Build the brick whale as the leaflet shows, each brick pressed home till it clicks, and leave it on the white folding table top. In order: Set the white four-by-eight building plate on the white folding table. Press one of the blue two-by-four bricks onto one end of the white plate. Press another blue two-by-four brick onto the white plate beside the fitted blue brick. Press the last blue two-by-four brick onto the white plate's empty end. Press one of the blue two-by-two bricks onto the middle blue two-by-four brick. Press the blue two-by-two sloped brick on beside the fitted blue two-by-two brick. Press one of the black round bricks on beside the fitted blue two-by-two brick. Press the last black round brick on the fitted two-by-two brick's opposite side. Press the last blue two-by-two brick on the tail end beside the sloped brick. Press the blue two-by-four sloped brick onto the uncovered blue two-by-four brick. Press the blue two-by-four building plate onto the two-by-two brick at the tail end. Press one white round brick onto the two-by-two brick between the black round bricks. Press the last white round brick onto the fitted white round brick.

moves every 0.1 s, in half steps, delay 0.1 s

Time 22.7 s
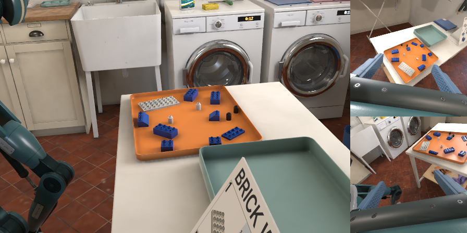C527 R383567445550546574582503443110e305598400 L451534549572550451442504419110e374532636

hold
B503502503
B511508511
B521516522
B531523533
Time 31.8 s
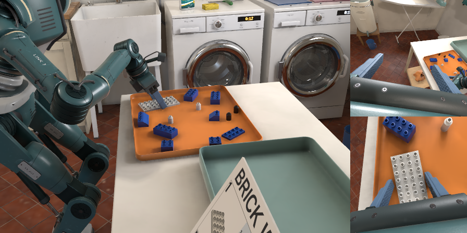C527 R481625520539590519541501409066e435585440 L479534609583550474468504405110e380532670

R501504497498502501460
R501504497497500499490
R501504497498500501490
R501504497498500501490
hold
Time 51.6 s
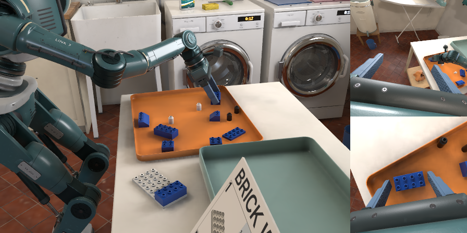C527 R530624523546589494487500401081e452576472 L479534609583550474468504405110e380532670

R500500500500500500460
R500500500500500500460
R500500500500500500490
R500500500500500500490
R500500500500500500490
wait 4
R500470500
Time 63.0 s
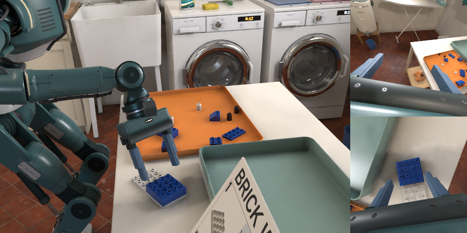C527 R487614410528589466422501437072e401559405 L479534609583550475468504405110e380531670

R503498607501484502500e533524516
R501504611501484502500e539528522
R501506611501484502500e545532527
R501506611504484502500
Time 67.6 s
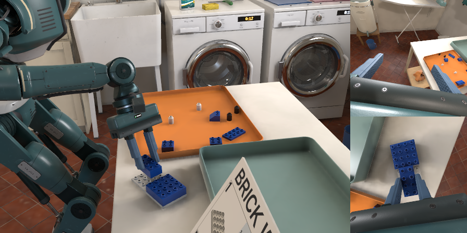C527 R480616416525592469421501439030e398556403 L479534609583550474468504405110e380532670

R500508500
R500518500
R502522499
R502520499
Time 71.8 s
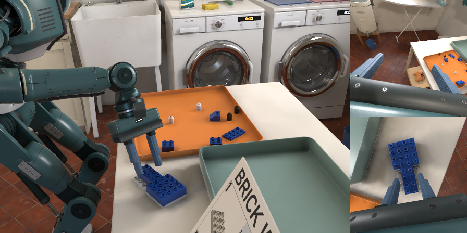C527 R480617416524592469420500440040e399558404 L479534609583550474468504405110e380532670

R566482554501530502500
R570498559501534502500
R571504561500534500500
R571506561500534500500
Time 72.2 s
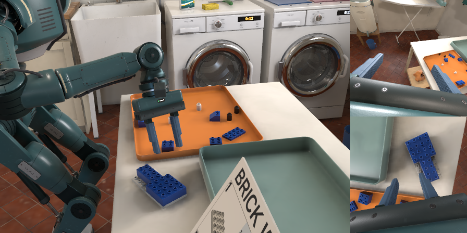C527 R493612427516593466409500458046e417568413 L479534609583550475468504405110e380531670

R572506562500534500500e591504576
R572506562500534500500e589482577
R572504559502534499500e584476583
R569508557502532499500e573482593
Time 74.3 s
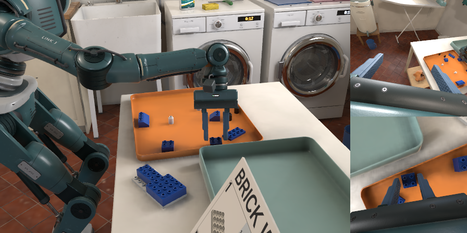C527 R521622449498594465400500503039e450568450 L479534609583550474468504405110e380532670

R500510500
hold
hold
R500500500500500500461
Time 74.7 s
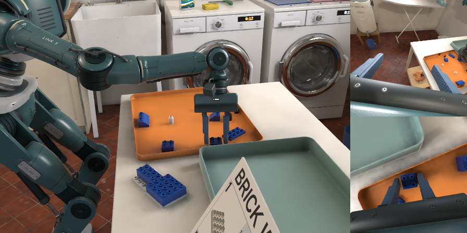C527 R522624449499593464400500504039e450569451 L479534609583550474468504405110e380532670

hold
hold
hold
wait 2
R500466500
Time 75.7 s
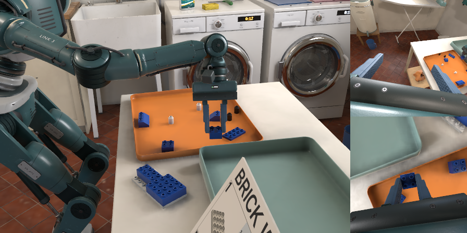C527 R520613447500593464400500500030e448566445 L479534609583550474468504405110e380532670

R437488419501464502500
R433500417501462502500
R432500416499462503500
R433500417500462500500
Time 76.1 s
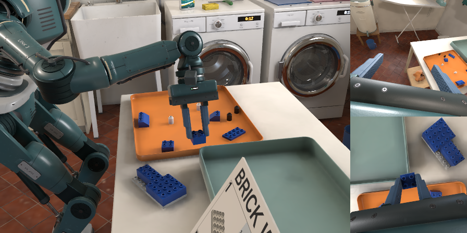C527 R507609431510593466403501475030e432565423 L479534609583550474468504405110e380532670

R433500417500462500500
R434502419501462502500
R441508424501464502500
R460524450500476500500
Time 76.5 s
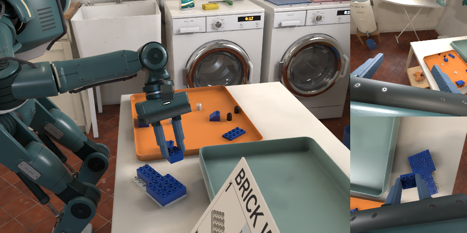C527 R493609413519593469414500448030e411559408 L479534609583550474468504405110e380532670

R482538478500490500500
R494532495
R499512498
R500502500
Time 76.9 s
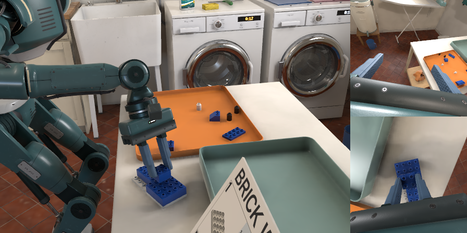C527 R487615407522593472421501439030e403555405 L479534609583550474468504405110e380532670

hold
hold
R500502500
R500504500
R500508500
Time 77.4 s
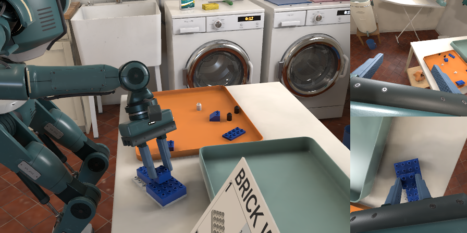C527 R487615407522593472421501439030e403556405 L479534609583550474468504405110e380532670

R500508500
R500508500
R500508500
hold
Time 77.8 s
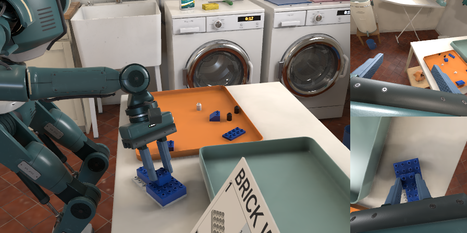C527 R487617406522593472420501439030e403556405 L479534609583550474468504405110e380532670

R500502500
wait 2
R498514501501500502500
R498524501
R497530502502500503500
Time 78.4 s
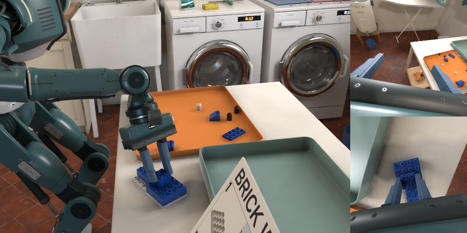C527 R487617406522593472420501439030e403556405 L479534609583550474468504405110e380532670

R497532502503500505500
R495534503
R497530502
R498518501502500503500
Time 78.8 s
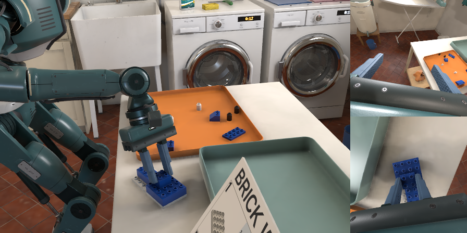C527 R487618406523593472420501440030e403557405 L478534609583549474468504405110e380532670

R500506500501500502500
R500504500
R500502500
hold
hold
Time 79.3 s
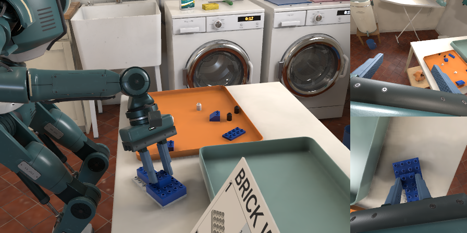C527 R487618406522593472420501440030e403557405 L479534609583550474468504405110e380532670

R500502500500500500510
hold
R500502500
hold
hold
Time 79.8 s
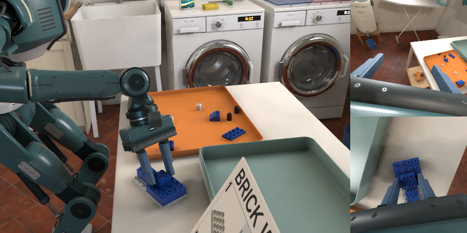C527 R487618406522593472420501440040e403557405 L479534609583550474468504405110e380531670

R500500500
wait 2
R500470500
R503444508500498500500
R515442533500490500500
R528460561497484499510
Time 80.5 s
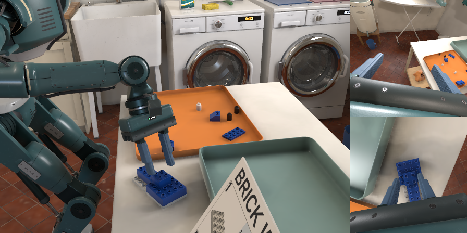C527 R488611408523593472421501438040e403555404 L479534609583550474468504405110e380532670

R538480583496478498500
R542496593498476497500
R544504596498474497500
R543506594498474497500
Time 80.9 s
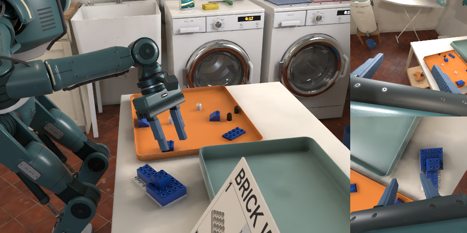C527 R496607426529592475433501426050e411559408 L479534609583550475468504405110e380531670

R544506596498472497500
R544504596498474497500
R544504596498474497500e556516542
R542506597498474497500e554512543
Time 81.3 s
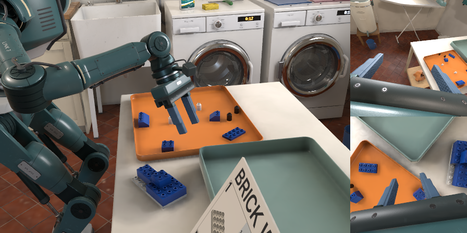C527 R505608447536591479449500414050e422565416 L479534609583550475468504405110e380531670

R542504597498474497500
R542504597498474497500
R544504596499472496500
R543504594499474496500
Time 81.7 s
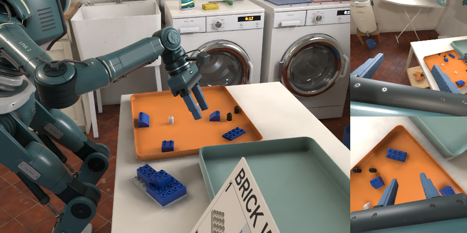C527 R515609468541590485467500406050e434568426 L479534609583550475468504405110e380531670

R541508595501474497500
R540516589501476497500
R526534560498482497500
R514542531499490498500
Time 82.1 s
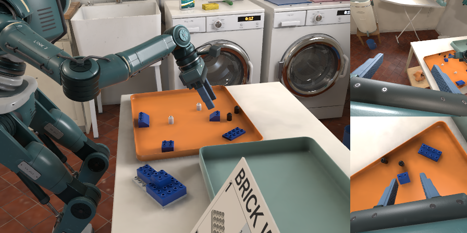C527 R523612487545589493485500401050e443570439 L479534609583550475468504405110e380531670

R505532511
hold
R498502501
hold
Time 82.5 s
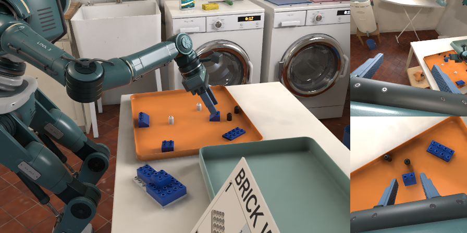C527 R524618489545589494487500401050e444573443 L479534609583550474468504405110e380532670

R500502500
R502514499502498499500
R501526502
R500530500
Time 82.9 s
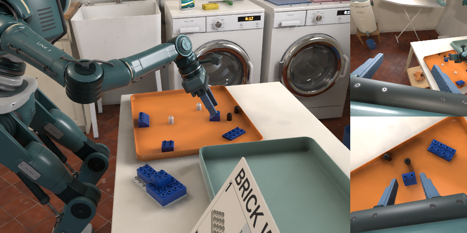C527 R524620489546589495488500401050e444573442 L479534609583550474468504405110e380532670

R500526500499498498500
R500516500
hold
hold
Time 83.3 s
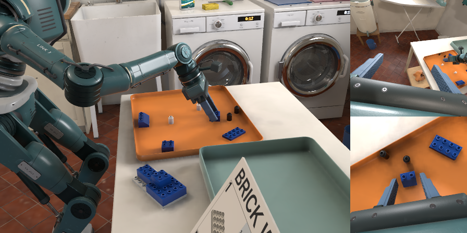C527 R525624490547588495489500401050e443575443 L479534609583550474468504405110e380532670

R500500500500500500460
R500500500500500500460
R500500500500500500460
R500500500500500500460
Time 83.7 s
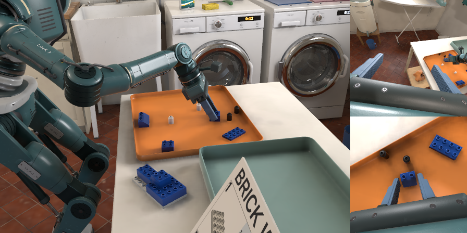C527 R524624490547588495489500401035e443575443 L479534609583550474468504405110e380532670

hold
hold
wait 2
R500470500
R499438498
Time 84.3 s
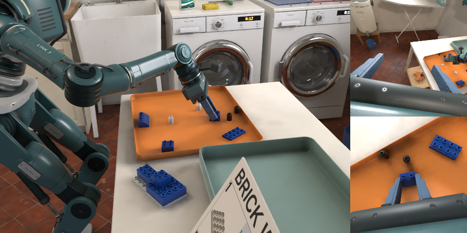C527 R524624490546588495489500401030e443575443 L479534609583550474468504405110e380532670

R491420484501506502500
R481422465501512502500
R468446439500518500500
R456472419500524500500
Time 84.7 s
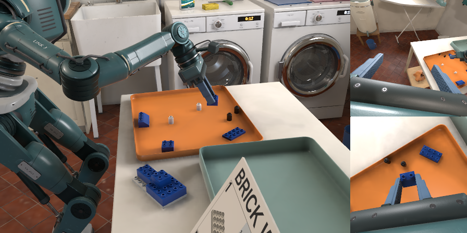C527 R522607484546588493483501401030e443570439 L479534609583550474468504405110e380532670

R448492407500528500500
R446498404500530500500
R447502405501530502500
R446502404501530502500
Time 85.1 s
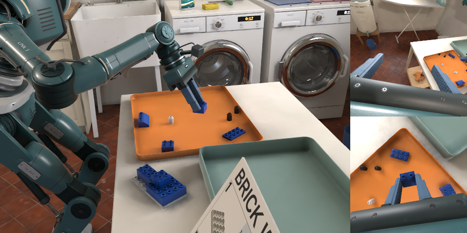C527 R510605465544588483463501407030e433568425 L479534609583550474468504405110e380532670

R445500406500528500500
R447500405500530500500
R446502404501530502500
R446500404501530502500
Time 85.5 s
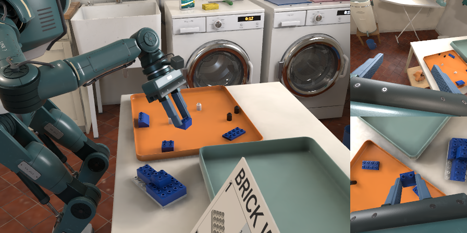C527 R499605444539589475443501418030e420564414 L479534609583550474468504405110e380532670

R445500406500528500500
R445500406500528500500
R448504407500528500500
R453510418500526500500
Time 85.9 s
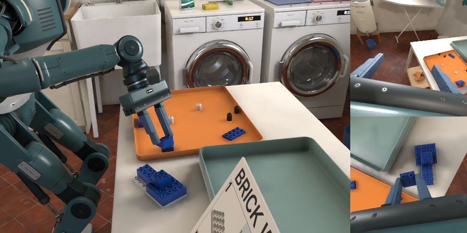C527 R487605423533589467427502431030e405557406 L479534609583550474468504405110e380532670

R470526446498516501500
R488538479499506503500
R497530495
R500512500500500500500
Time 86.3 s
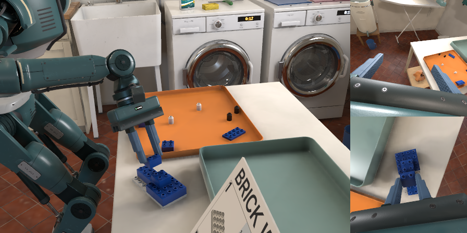C527 R482611414528589464421501439030e398553403 L479534609583550474468504405110e380532670

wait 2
R500500500
hold
R500502500
R500510500
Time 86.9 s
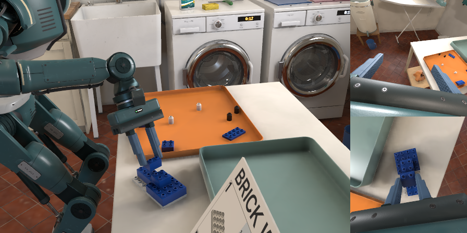C527 R482612414529589464421501439030e398553403 L479534609583550474468504405110e380532670

R501518497
R501520497
R501520497
R501516497
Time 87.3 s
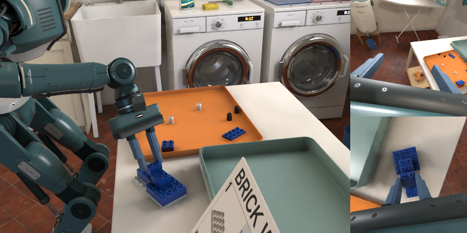C527 R482615414528589464421501439030e399554403 L479534609583550474468504405110e380532670

R502510499
R500508500
R500508500
hold
